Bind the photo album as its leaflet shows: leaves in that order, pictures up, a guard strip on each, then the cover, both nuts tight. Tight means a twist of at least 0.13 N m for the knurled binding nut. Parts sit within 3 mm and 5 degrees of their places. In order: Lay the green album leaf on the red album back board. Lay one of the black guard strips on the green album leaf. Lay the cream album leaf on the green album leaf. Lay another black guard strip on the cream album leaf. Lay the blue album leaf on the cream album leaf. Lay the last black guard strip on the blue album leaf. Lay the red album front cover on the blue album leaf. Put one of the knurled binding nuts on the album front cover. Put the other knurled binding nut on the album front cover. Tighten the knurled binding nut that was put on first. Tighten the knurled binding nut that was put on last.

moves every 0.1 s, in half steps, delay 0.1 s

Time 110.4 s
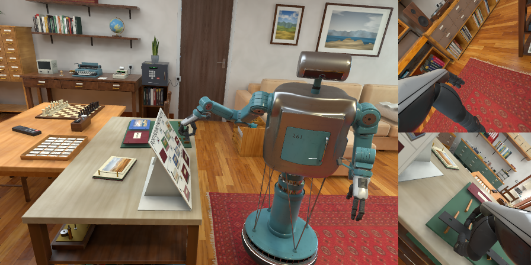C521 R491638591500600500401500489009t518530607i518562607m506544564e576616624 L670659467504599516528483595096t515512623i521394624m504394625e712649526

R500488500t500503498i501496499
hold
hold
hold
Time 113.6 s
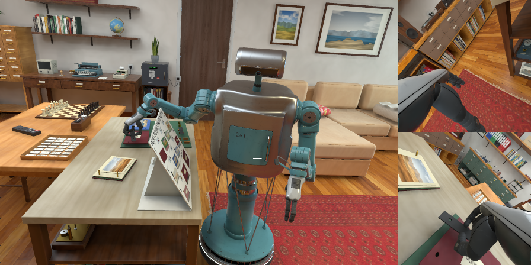C521 R417635570502600499405502469008t518530606i518562608m506544564e496614616 L600659460504599516527483595096t515512623i521394624m504394625e641649521

R477504415496462498500
R477504415496464498500
R477504415496464498500
R476504414497462497500
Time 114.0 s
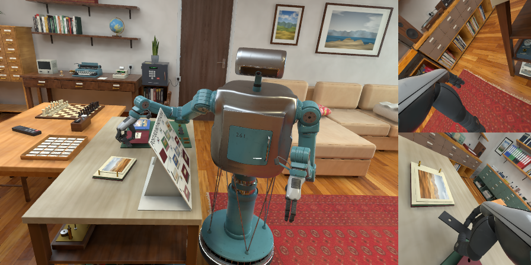C521 R412636552504600498417502444008t518530606i518562608m506544564e483613612 L600659460504599516527483595096t515512623i521394624m504394625e641649521

R476504414497462497500
R477504415496462498500
R478504414496462498500
R477504415496462498500
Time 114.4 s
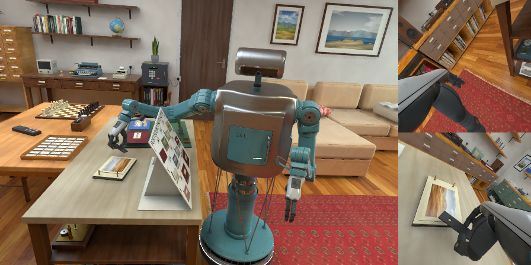C521 R408637534507600497436503423008t518530606i518562608m506544564e469610604 L600659460504599516527483595096t515512623i521394624m504394625e641649521

R477504415496462498500
R477504415496464498500
R478504414497464497500
R478504414497462497500
